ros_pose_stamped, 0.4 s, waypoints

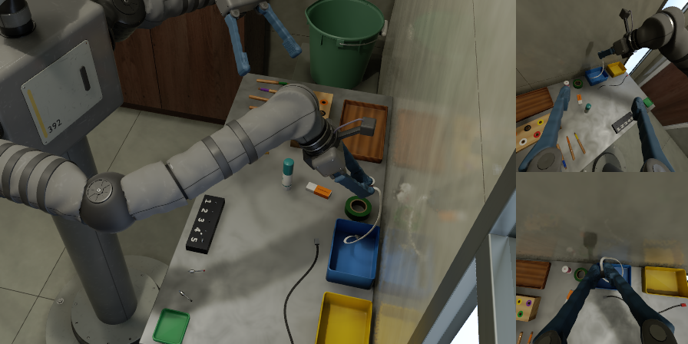R 715 158 1107, 52 32 -79, 52 -85 0, 7. L 434 266 1227, 73 -35 -59, -35 -93 13, 124. Camera 870 -531 1916, -33 57 -75, 86 52 2
right_pose: {position: {x: 0.7154, y: 0.1578, z: 1.1069}, orientation: {x: -0.910, y: -0.256, z: -0.313, w: 0.088}}
right_gripper: {position: 0.0075}
left_pose: {position: {x: 0.4344, y: 0.2665, z: 1.2274}, orientation: {x: 0.882, y: -0.129, z: 0.433, w: 0.136}}
left_gripper: {position: 0.1240}

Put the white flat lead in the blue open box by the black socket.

right_pose: {position: {x: 0.7082, y: 0.1377, z: 1.0299}, orientation: {x: -0.915, y: -0.257, z: -0.301, w: 0.085}}
right_gripper: {position: 0.0003}
left_pose: {position: {x: 0.4344, y: 0.2666, z: 1.2272}, orientation: {x: 0.882, y: -0.129, z: 0.432, w: 0.136}}
